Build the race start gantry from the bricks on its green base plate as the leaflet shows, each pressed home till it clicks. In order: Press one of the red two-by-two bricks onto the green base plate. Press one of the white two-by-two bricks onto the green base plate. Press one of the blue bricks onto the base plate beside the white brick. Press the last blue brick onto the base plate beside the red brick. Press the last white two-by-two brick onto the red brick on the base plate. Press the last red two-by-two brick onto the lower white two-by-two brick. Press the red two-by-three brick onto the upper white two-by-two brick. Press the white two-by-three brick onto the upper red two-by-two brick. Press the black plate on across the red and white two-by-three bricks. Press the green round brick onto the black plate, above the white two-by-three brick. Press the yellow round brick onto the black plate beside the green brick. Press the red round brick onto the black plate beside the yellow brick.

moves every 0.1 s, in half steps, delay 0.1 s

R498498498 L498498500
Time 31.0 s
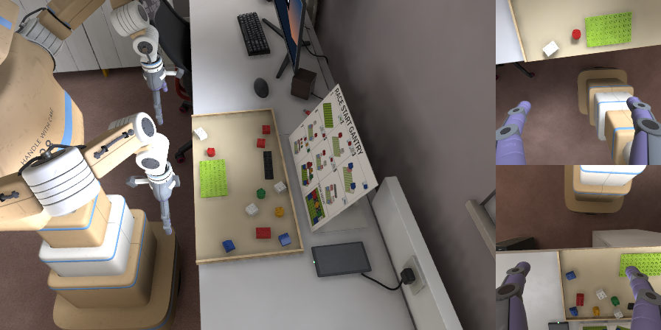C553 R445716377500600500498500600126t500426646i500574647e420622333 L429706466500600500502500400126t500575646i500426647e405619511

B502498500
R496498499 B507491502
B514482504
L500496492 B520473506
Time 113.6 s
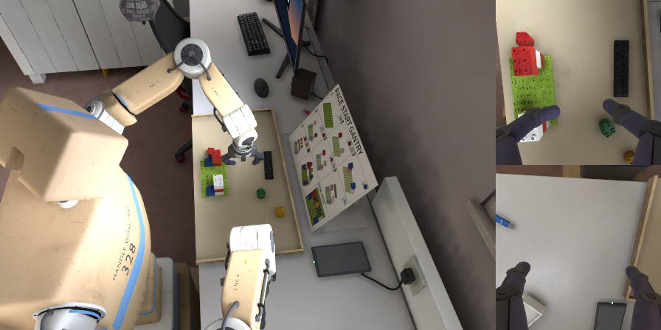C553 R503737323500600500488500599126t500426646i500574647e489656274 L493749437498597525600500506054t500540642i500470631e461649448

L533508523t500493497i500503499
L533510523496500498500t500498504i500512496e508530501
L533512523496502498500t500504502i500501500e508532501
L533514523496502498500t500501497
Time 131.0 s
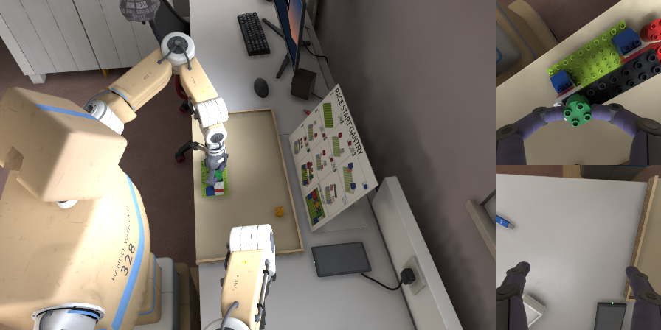C553 R503737323500600500488500599126t500426646i500574647e490656274 L472755428500600500540500592026t500521629i500478629e448659468

L499496498t500505500i500496500
L498492497t500508500i500493500
L498484497t500508501i500492501
L499464496499502498500t500505501i500495501
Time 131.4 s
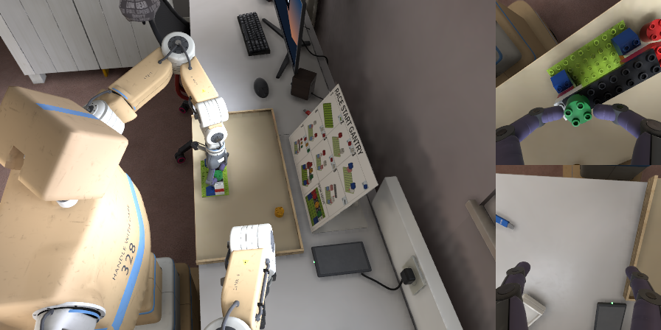C553 R503737323500600500488500599126t500426646i500574647e489656274 L472754428500600500540500592037t500527629i500473629e448659467

L507450492499504498500
L538464478499504498500
L572490462500506497500e550490451
L588514454500506497500e564502435
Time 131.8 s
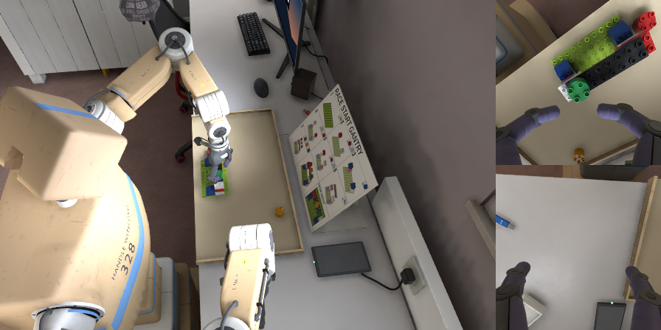C553 R503737323500600500488500599126t500426646i500574647e489656274 L478747425501600499542500591044t500531630i500470630e448655466

L590524453500506497500
L587528452498506497500
L589528451498508494500
L588528454498508494500
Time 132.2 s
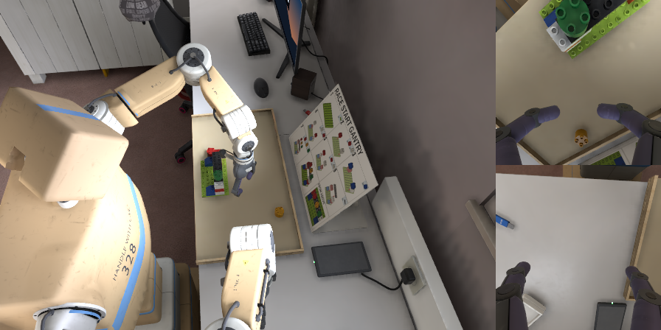C553 R503737323500600500488500599126t500426646i500574647e489656274 L495752417501600499546501589044t500531630i500470630e461657452

L588528454499506496500
L588530454499506496500
L582532456498506494500
L564536465498506494500
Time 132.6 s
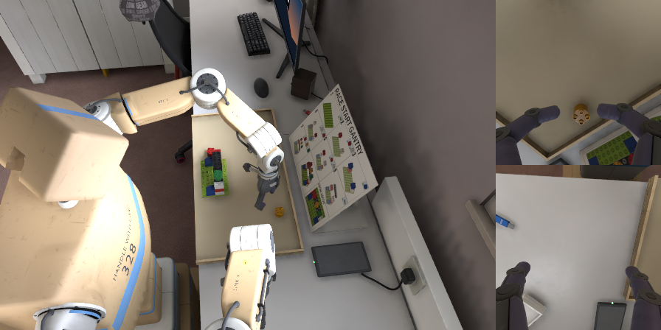C553 R503737323500600500488500599126t500426646i500574647e489656274 L513758407503600497550501586044t500531630i500470630e470663435

L543536477499506493500
L520522490501504494500
hold
L498498501
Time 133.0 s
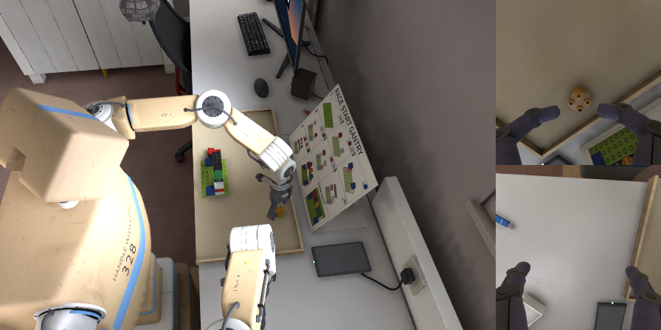C553 R503737323500600500488500599126t500426646i500574647e489656274 L524765402505600496554500584044t500531630i500470630e473671423

hold
L497500502t500499500i500501500
L497514502
L495526504500498500500t500492500i500506500
L495528504t500487500i500512500
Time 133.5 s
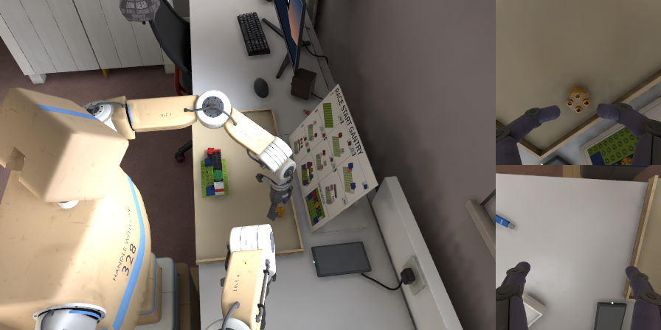C553 R503737323500600500488500599126t500426646i500574647e489656274 L524767402506600496554500584043t500530630i500470630e473672423

L496520501
Lt500501499i500502499
L496502498t500497497i500511494
Lt500490493i500520488
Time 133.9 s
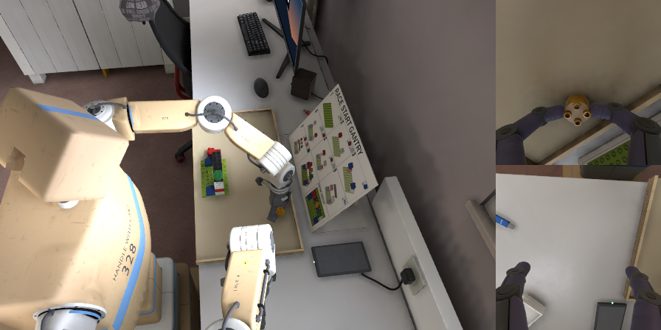C553 R503737323500600500488500599126t500426646i500574647e489656274 L524771402506600496553500585028t500521630i500477631e473675423

L497496500t500485492i500523486
L497488500t500486493i500521489
L497478500t500483492i500524487
L496458501
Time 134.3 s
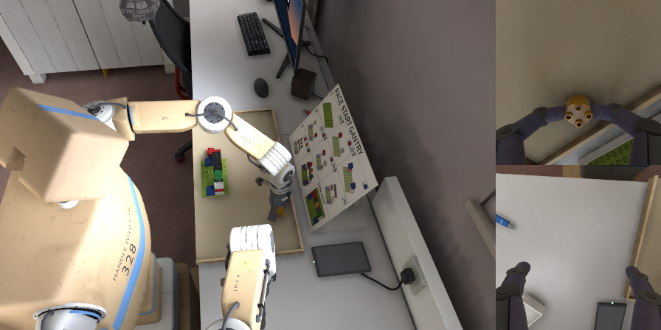C553 R503737323500600500488500599126t500426646i500574647e489656274 L524771402506600496553500585026t500522629i500479629e473675423

L491438505500502500500
L466428521500504500500e488440550
L440430540500506500500e474434581
L419438555500506503500e463442592
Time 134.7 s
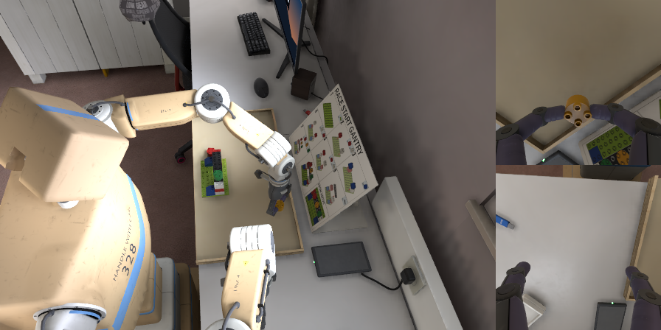C553 R503737323500600500488500599126t500426646i500574647e489656274 L522760404507600496554499584026t500521629i500478630e472666429

L411450562500506503500
L408454564500506503500
L407458563500506503500
L405458564500504503500
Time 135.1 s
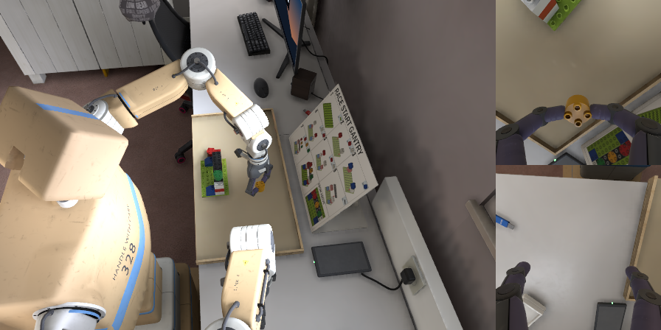C553 R503737323500600500488500599126t500426646i500574647e489656274 L505749416507600496558499581026t500521629i500478630e462655449

L407460563500504503500
L404464565500506503500
L405472564500506503500
L410496560500506503500e421506554
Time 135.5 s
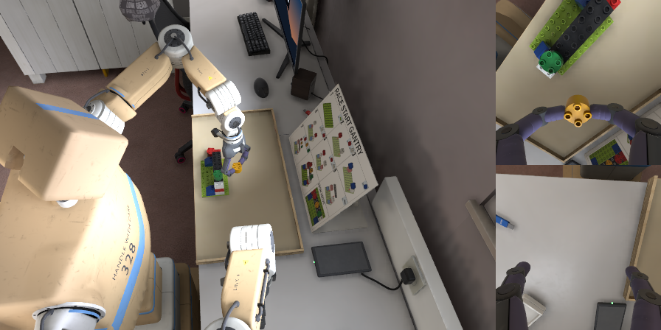C553 R503737323500600500488500599126t500426646i500574647e489656274 L486741429507600495561500579026t500521629i500478630e446651467

L425522551e436520542
L452544530501504502500
L482552509
L497538500501500502500
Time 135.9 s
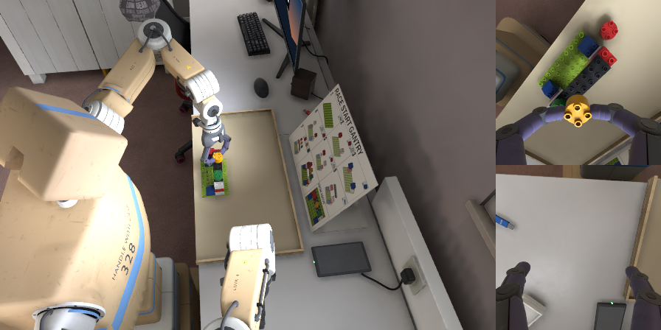C553 R503737323500600500488500599126t500426646i500574647e489656274 L472744440506600495563500578026t500521629i500478630e432655477

L499520498
hold
hold
hold
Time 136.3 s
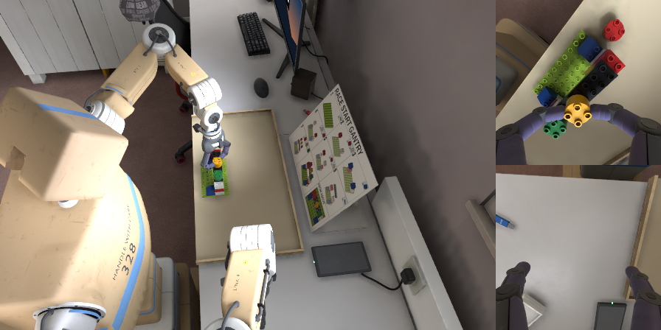C553 R503737323500600500488500599126t500426646i500574647e490656274 L471751440505600495564500577026t500521629i500478630e433658477

hold
L499502498
L499508498
L497510500e504516502
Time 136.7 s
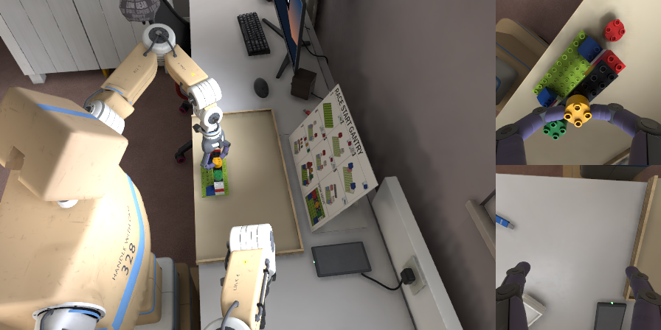C553 R503737323500600500488500599126t500426646i500574647e489656274 L471752440505600495563500577026t500521629i500478630e433658477

L497510500e502520503
L497516500
L497518500
L497514500
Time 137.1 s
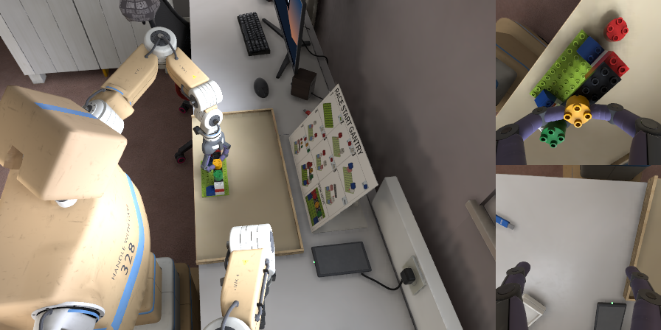C553 R503737323500600500488500599126t500426646i500574647e490656274 L471754440505600495564500577026t500521629i500478629e433661477

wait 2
L497506500t500492497i500514495
L497502500t500500501i500501500
L499500498t500502500i500499500
L499496498t500505501i500496501
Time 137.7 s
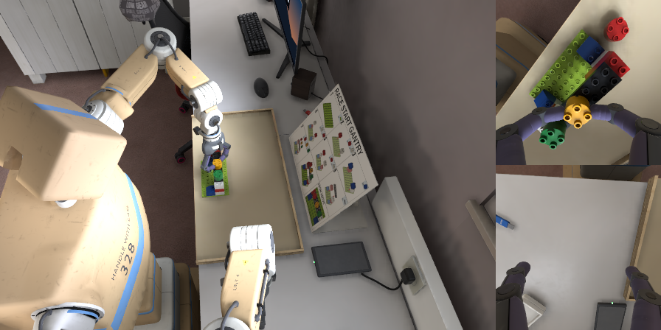C553 R503737323500600500488500599126t500426646i500574647e490656274 L471755440506600495564500577026t500521628i500478629e433662478

L499490498t500508501i500494501
L498482497t500508501i500493501
L498464497501502502500i500495501
L495450504502504503500t500502500i500498501
